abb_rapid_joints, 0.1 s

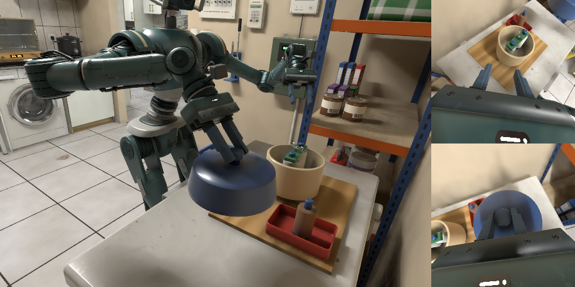R joints 84 73 -76 105 -119 64 43, 570 -399 1102, 71 -9 -70, -12 -99 0, 33. L joints 58 38 -38 105 -106 78 -5, 536 108 1102, 41 -58 -70, -82 -57 0, 48. Torso joints 430. Base. Camera 788 -804 1325, -50 76 -41, 82 57 6
T_ROB_R: MoveAbsJ [84.4,73.0,-75.7,104.8,-119.3,63.6,43.3], vmax, fine, tool0;
T_ROB_R: g_MoveTo 33.2;
T_ROB_L: MoveAbsJ [57.9,38.0,-38.1,105.3,-106.0,78.4,-4.6], vmax, fine, tool0;
T_ROB_L: g_MoveTo 48.4;
Set_torso [430.4];
Set_base [0.0,0.0,0.0];

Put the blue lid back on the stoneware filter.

T_ROB_R: MoveAbsJ [87.2,68.3,-76.0,107.0,-119.4,66.7,45.3], vmax, fine, tool0;
T_ROB_R: g_MoveTo 0.0;
T_ROB_L: MoveAbsJ [57.6,38.1,-38.1,105.5,-106.1,78.2,-4.6], vmax, fine, tool0;
Set_torso [432.3];
Set_base [0.0,-0.1,0.0];
